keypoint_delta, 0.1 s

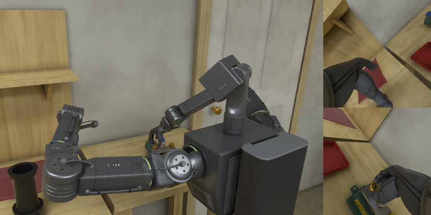R -6 670 1302, 0 100 0, -71 0 70, 18, tips 14 25 104, 20 56 105, 4 54 105, -8 34 51, -18 33 46. L -316 566 1044, 0 100 0, 47 0 -88, 81, tips 13 11 103, 20 -89 104, 5 -90 105, -8 -34 56, -18 -33 50. Base. Camera 777, 1 35 94, 100 -3 0

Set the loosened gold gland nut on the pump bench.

R500492501489499510511499489t500517495i499494498m500491497r500500498l500500499 L500500500500500501500500501t500500500i500500500m500500500r500500500l500500499 B500500500
